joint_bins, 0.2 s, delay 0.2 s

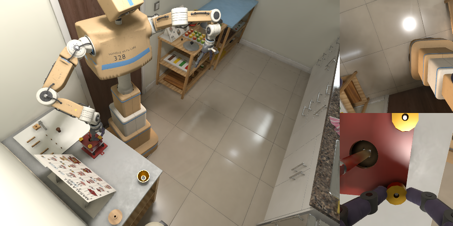R joints 45 59 -75 103 -69 -27 17, 280 -377 143, 0 0 -100, -32 95 0, 19, tips 0 -18 146, 0 17 146. L joints 126 -13 104 91 84 34 -76, 385 414 504, 0 0 -100, 0 -100 0, 126, tips 0 75 146, 0 -74 147. Torso joints 743. Base. Camera 1000 -517 1305, -41 45 -79, 64 76 10

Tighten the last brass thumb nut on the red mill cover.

128 128 128 128 128 128 132 8 128 128 128 128 128 128 128 128 128 128 128 128 128 255 128 128 128 128 128 128 128 128 128 128
